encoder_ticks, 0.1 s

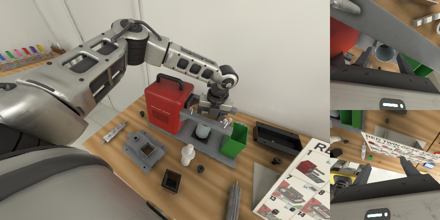R joints 145 60 -124 107 -62 98 12, 380 -300 357, 0 0 -100, 47 -88 0, 82. L joints 100 15 -114 84 -78 70 79, 476 44 133, 1 0 -100, 25 -97 1, 70. Torso joints 437. Base. Head 31 45. Camera 110 42 513, 61 36 -71, 52 -86 0
3696,2731,636,3263,1346,3160,2190,82,3186,2221,755,3003,1162,2846,2951,70,437,0,0,2048,2402,2560

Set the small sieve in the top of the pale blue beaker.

3701,2730,621,3268,1345,3149,2371,82,3237,2244,785,3020,1198,2897,2946,70,437,0,0,2048,2402,2559
